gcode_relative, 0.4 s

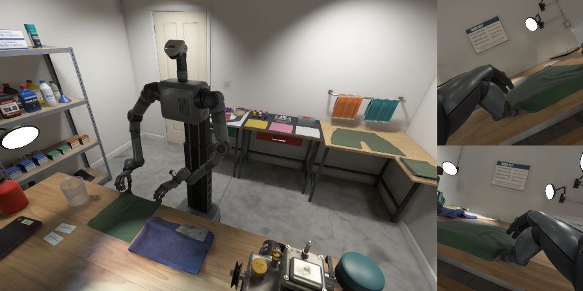R 431 -243 31, 53 53 -66, 76 4 64, 42, tips 17 17 124, 26 76 124, 6 75 124, -15 74 121. L 411 6 32, 63 -26 -73, -76 -4 -65, 42, tips 17 -17 123, 26 -76 125, 6 -75 125, -15 -74 121. Base. Camera 1104 692 924, -80 -34 -49, -40 92 2

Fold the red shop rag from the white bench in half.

T1 G91 G1 X-7.2 Y-3.1 Z0.6 A0.0 B0.0 C0.0 S40.3
T1 M100 (index) -0.2 -1.0 0.0
T2 G91 G1 X-6.5 Y1.2 Z0.9 A0.0 B0.0 C0.0 S40.0
